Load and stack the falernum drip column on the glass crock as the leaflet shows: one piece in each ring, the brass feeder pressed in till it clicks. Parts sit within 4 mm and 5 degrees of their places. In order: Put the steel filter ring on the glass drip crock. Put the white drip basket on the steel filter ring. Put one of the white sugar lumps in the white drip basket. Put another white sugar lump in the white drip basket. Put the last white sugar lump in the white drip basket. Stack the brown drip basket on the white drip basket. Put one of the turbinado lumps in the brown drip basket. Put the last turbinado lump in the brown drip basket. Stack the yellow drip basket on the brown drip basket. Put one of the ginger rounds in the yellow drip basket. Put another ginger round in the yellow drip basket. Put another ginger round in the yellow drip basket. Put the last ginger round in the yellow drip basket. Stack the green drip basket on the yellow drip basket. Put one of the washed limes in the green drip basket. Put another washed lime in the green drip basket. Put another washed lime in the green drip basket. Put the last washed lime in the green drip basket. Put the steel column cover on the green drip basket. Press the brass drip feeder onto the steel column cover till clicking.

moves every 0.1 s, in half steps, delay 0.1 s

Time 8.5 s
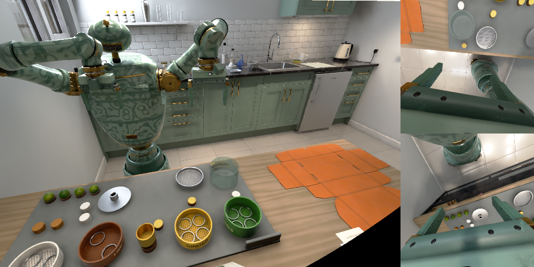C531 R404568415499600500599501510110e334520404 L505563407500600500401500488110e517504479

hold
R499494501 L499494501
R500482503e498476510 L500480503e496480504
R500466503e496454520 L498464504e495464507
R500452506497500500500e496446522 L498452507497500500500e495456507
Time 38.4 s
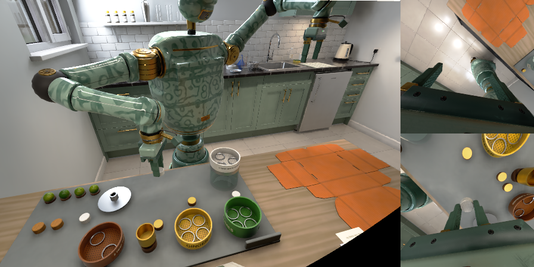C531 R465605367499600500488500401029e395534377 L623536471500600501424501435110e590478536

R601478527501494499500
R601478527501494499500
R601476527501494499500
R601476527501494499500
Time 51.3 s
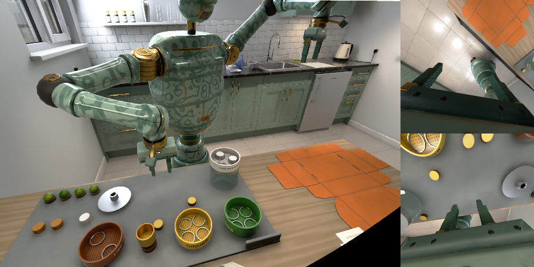C531 R461607365497599514404501473042e396536377 L623536471500600500424500435110e590478536

R408522459493512501500
R408522459494512500500
R408522459493512498500
R406522459492512500500
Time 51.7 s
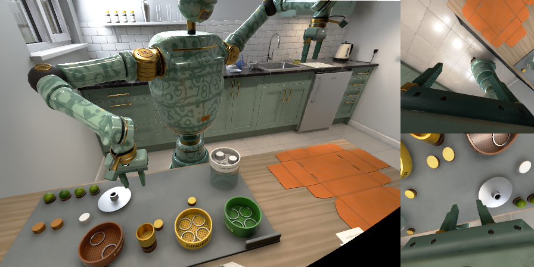C531 R441612356499600509402500482042e385531386 L623536471500600500424500435110e590478536

R406522459493514501500
R407522458493514501500
R410522461493512498500e486498518
R413522461493510498500e488502516
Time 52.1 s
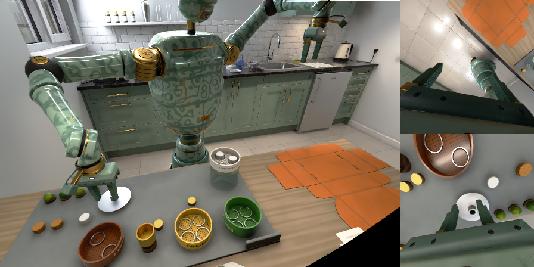C531 R420617347500600504400500493042e380527393 L623536471500600500424500435110e590478536

R431516469493508501500
R451510479496506501500
R475504490499504501500
hold
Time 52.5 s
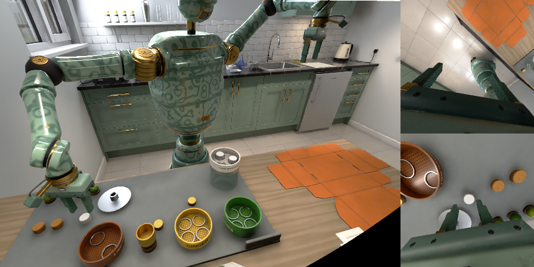C531 R404621340500600500400500499042e378527395 L623536471500600500424500435110e590478536

hold
hold
hold
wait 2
R501500501
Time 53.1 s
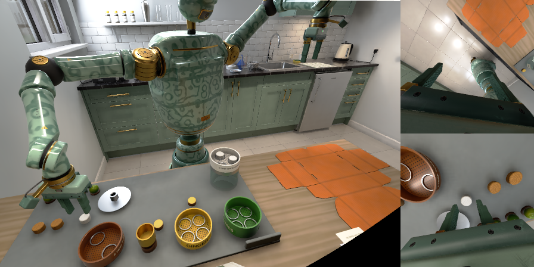C531 R404621340500600500400500500042e378527395 L623536471500600500424500435110e590478536

hold
R501500501
hold
hold
R501522504
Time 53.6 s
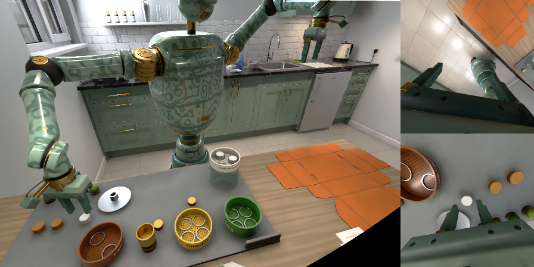C531 R404621340500600500400500500042e378527395 L623536471500600500424500435110e590478536

R502542509500500500497
R501544507
R501534504499500499497
R501518501
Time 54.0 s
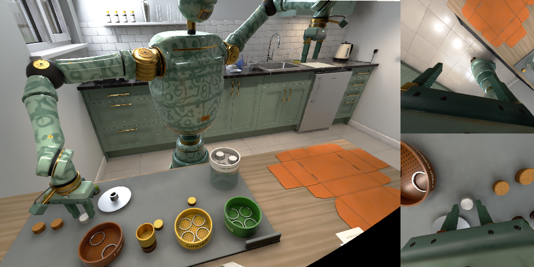C531 R404629341500600500400500500036e380529392 L623536471500600500424500435110e590478536

R500504500500500500497
hold
R500498500500500500497
hold
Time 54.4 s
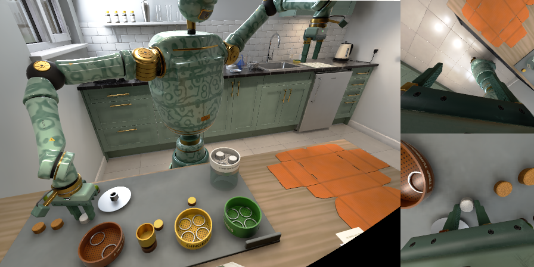C531 R404631341500600500400500500030e381530391 L623536471500600500424500435110e590478536

R500498500500500500497
hold
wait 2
R513480505500502500500
R529462511500504500500
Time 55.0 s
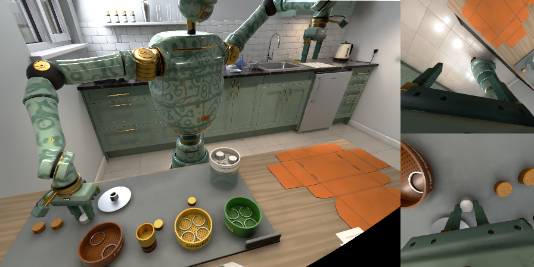C531 R405630341500600500400500500029e381530391 L623536471500600500424500435110e590478536

R557460521500508500500
R582464528500512500500
R595468530500512500500
R595470530500512500500
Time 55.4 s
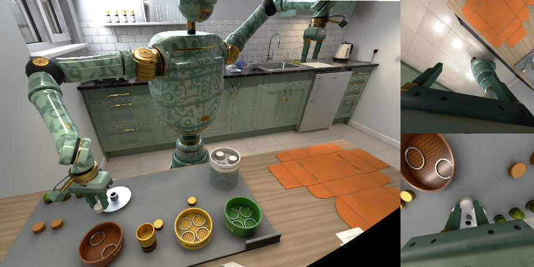C531 R419622346500600500400500507029e380528393 L623536471500600501424500435110e590478536

R595470530501512499500
R596470531501512499500
R596472531501514499500
R596472531501514499500
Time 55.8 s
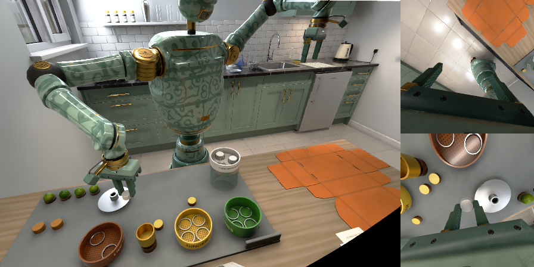C531 R440615352500600500401500517029e384530388 L623536471500600501424501435110e590478536

R596470531500512500500
R595470532500512500500
R595472532501512499500e559518454
R596472531501512499500
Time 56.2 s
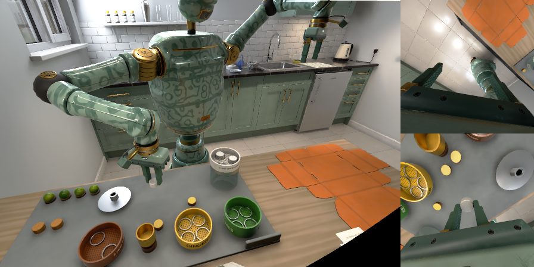C531 R462609359500600500404500527029e393536379 L623536471500600501424501435110e590478536

R595470530500512500500
R593470531500512500500
R595470532501512499500
R596470531501512499500
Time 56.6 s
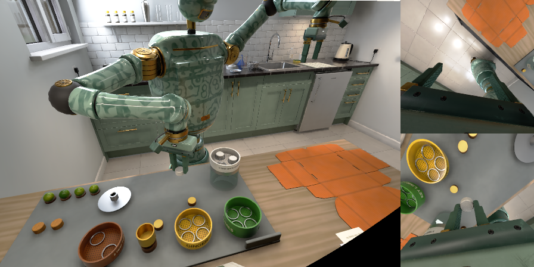C531 R483602366499600500407500535029e409539369 L623536471500600501424501435110e590477536

R595470532501512499500
R595470532500512500500
R592474529500512500500
R585482528500512497500e588496493
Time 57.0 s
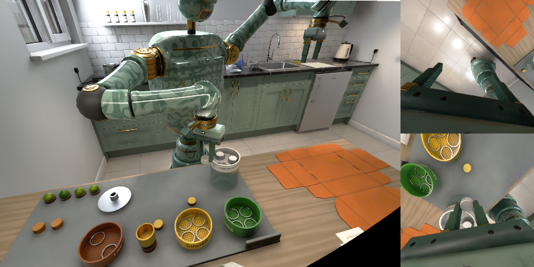C531 R504596372499600500410499544029e431541362 L623536471500600501424501435110e590477536

R560500521500508497500
R533514513500506500500
R513514505
hold
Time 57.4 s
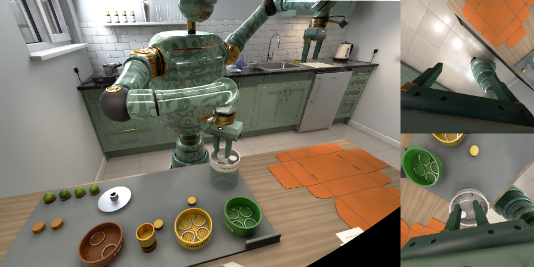C531 R516597376499600500413499550029e446542361 L623536471500600501424500435110e590478536

hold
hold
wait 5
R499516501
R499534501
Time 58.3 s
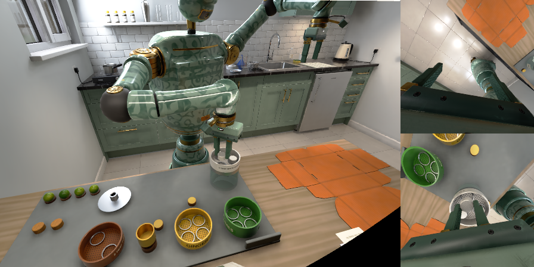C531 R516597376500600500413500550029e446542361 L623536471500600500424500435110e590478536

R499538501
R500530500
R500522500
R500516500
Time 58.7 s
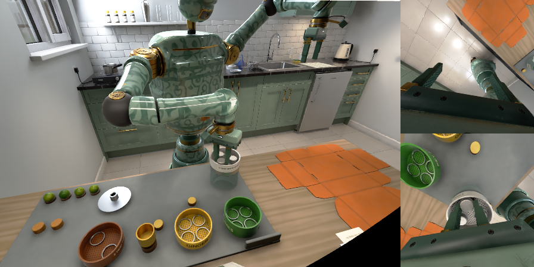C531 R516604376499600500413499550029e446546362 L623536471500600500424500435110e590478536

R499508501
R499502501499500499505
hold
hold
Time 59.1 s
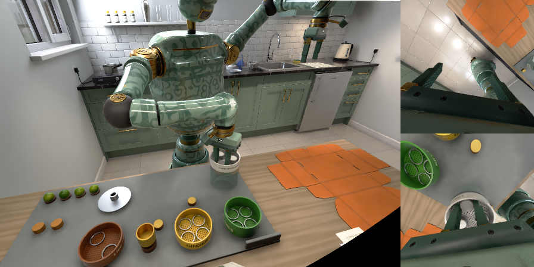C531 R516607376500600500413500550033e446548362 L623536471500600500424500435110e590478536

R500500500
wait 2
R499486501
R499474501
R500462500
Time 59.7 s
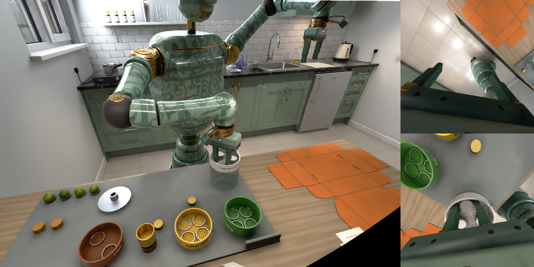C531 R516606376500600500413500550034e445547362 L623536471500600500424500435110e590478536

R496456498500500500492
R481464491
R461480481500502500500
R438496470501504501500
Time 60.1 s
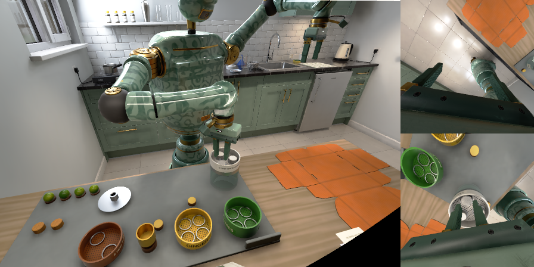C531 R514598375500600499413501550026e444543361 L623536471500600500424500435110e590478536

R420506460501506501500
R413512455500504500500
R413516455500504500500
R413516455500504500500
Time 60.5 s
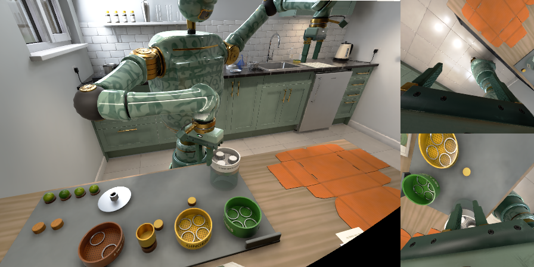C531 R498598367500600500415500553026e426541363 L623536471500600500424500435110e590478536

R411518457500504500500
R411518457499504501500
R413516455499506501500
R413516455
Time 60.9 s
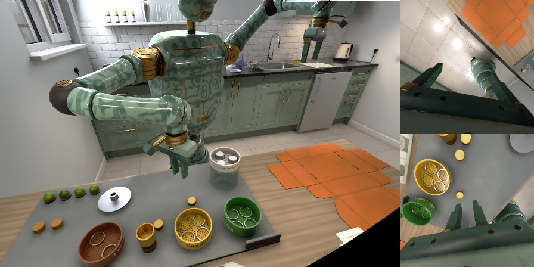C531 R479602357500600500417500555026e408539369 L623536471500600500424500435110e590478536

R413516455500504500500
R413516455500506500500
R413516455
R414516457499504501500
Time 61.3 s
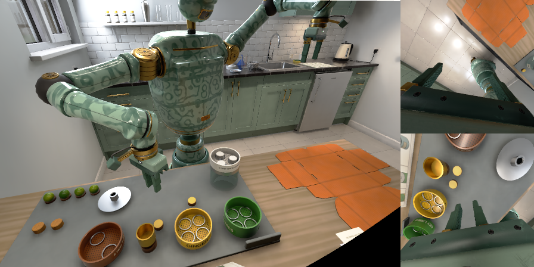C531 R459606347500600500419500559026e395536377 L623536471500600500424500435110e590478536

R413518458499506501500
R414516457
R413516455500504500500
R413516455500506500500
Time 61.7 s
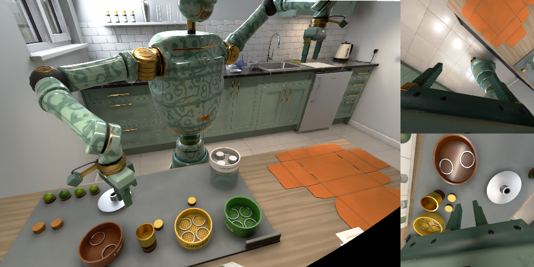C531 R440610338500600500421500561026e388533383 L623536471500600500424500435110e590478536

R417516460
R436512469499502501500
R456508478499504501500
R476504489
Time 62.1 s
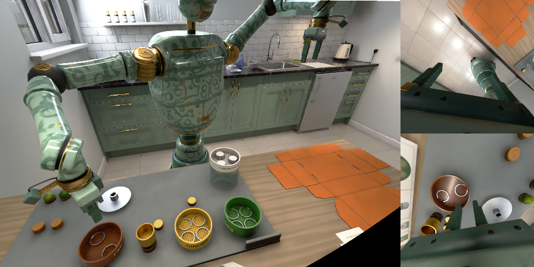C531 R422613329500600500423500563026e386531385 L623536471500600500424500435110e590478536

hold
hold
R501498501
hold
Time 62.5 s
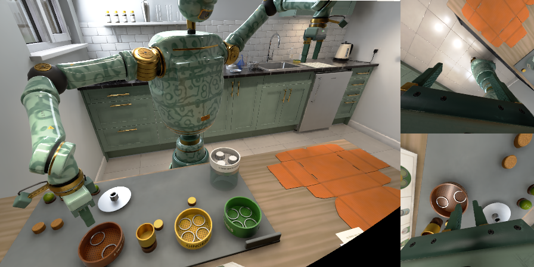C531 R419614328500600500424500564026e386531385 L623536471500600500424500435110e590478536

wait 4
R501500501
hold
hold
hold
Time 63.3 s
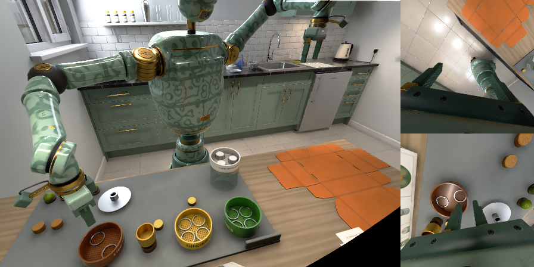C531 R420614328500600500424500564026e386531385 L623536471500600500424500435110e590478536

R500518500
R500538500
R500548500
R500550500
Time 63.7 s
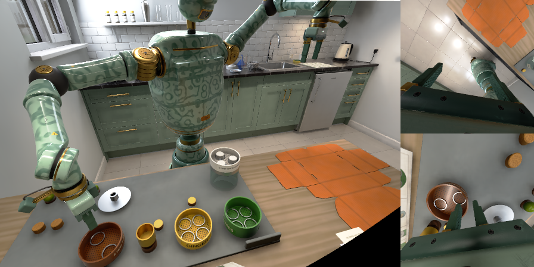C531 R420620328500600500423500564026e387533384 L623536471500600500424500435110e590478536

R500540500
R500526500
R499514501
hold
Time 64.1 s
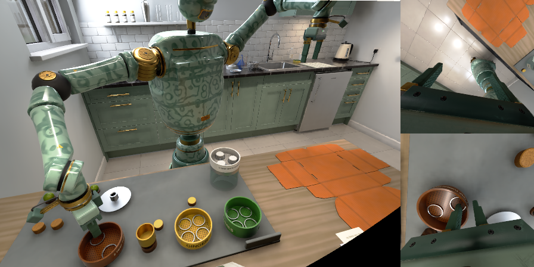C531 R419628328500600500423500564026e389536382 L623536471500600500424500435110e590478536

hold
R500498500500500500474
hold
R500500500
